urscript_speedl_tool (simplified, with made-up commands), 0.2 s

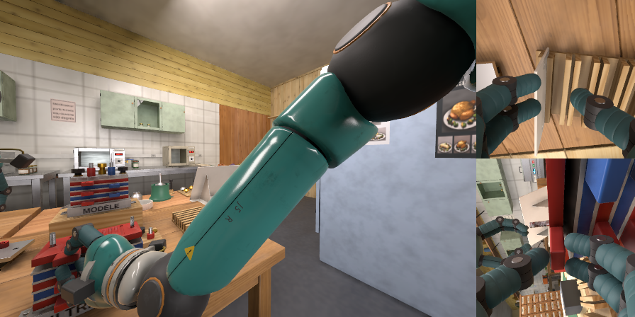R -278 174 262, -90 12 41, 10 99 -7, 12, tips 0 -14 143, 12 15 145, -12 15 145. L -502 122 291, -13 99 6, 35 10 -93, 23, tips 0 21 146, 12 -20 147, -12 -20 146. Base. Head 1 1. Camera 292, 0 3 100, 100 0 0

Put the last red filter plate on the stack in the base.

right: speedl(in_tool([-0.005, 0.019, -0.063, 0.00, 0.00, 0.00]), a=5)
right: rq_move(232)
right: set_thumb([0.000, 0.000, 0.000])
right: set_index([0.000, 0.000, 0.000])
right: set_middle([0.000, 0.000, 0.000])
left: speedl(in_tool([-0.158, -0.058, 0.098, -0.30, -0.47, 0.07]), a=5)
left: rq_move(207)
left: set_thumb([0.000, 0.000, 0.000])
left: set_index([0.000, 0.000, 0.000])
left: set_middle([0.000, 0.000, 0.000])
set_base([0.000, 0.000, 0.00])
set_head([0.00, 0.00])
